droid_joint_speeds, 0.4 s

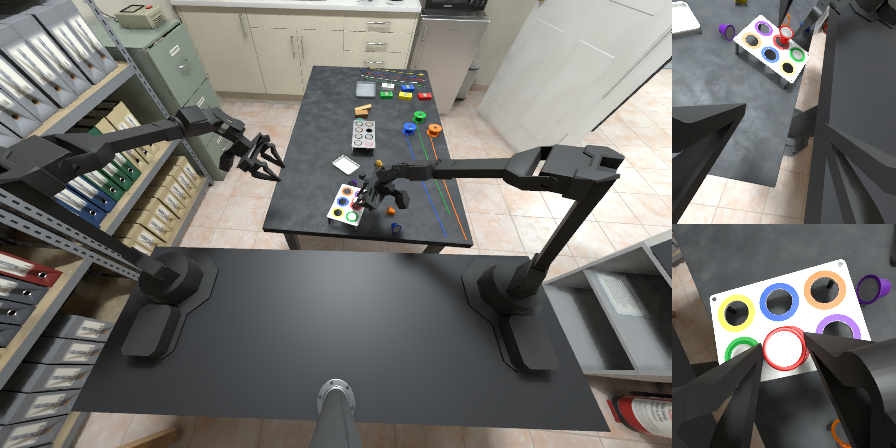R joints 51 18 105 20 29 144, 348 -62 88, 17 48 -86, 95 -31 2, 36. L joints 25 1 108 45 67 102, 350 189 207, -13 -65 -75, -98 0 17, 66. Camera -138 2 692, 54 2 -84, 3 -100 0

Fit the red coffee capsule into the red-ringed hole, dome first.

[-0.03, 0.14, -0.03, 0.15, -0.07, -0.14, 0.51, 0.00, 0.00, 0.00, 0.00, 0.00, 0.00, 0.00]
